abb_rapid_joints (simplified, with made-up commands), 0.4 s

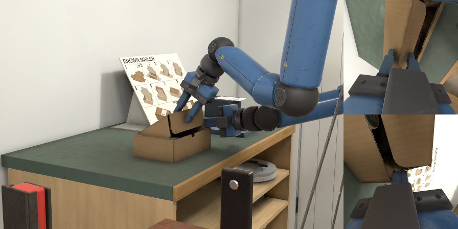R joints -29 -16 92 -93 -32 10, 507 -112 77, 98 -5 -17, 17 -3 98, 0. L joints -33 3 110 -16 -84 -62, 503 14 124, 54 -3 -84, -84 4 -54, 34. Torso joints 801. Base. Camera -188 1291 371, 49 -86 -17, -87 -50 1
T_ROB_R: MoveAbsJ [-28.9,-15.6,92.1,-92.7,-31.5,10.4], v10, fine, tool0;
T_ROB_R: g_MoveTo 0.0;
T_ROB_L: MoveAbsJ [-32.7,2.8,109.6,-15.6,-83.9,-62.4], v10, fine, tool0;
T_ROB_L: g_MoveTo 34.0;
Set_torso [801.1];
Set_base [0.0,0.0,0.0];

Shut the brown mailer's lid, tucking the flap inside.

T_ROB_R: MoveAbsJ [-28.8,-16.0,91.6,-90.5,-31.0,8.2], v30, fine, tool0;
T_ROB_L: MoveAbsJ [-33.3,0.3,108.8,-18.0,-77.1,-60.4], v30, fine, tool0;
T_ROB_L: g_MoveTo 33.6;
Set_torso [800.1];
Set_base [0.2,0.0,0.0];
